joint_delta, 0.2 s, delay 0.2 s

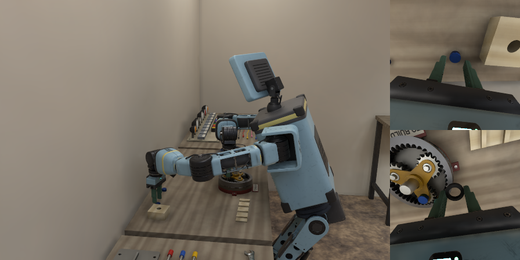R joints 109 5 -87 116 87 -93 104, 302 49 115, 0 1 -100, -13 99 1, 37. L joints 102 35 -86 70 -97 85 -152, 606 271 37, 0 0 -100, 11 99 0, 38. Torso joints 441. Base. Camera -66 1849 831, 28 -92 -26, -96 -29 -1

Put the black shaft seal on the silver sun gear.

R515627541636549472506464 B500500500
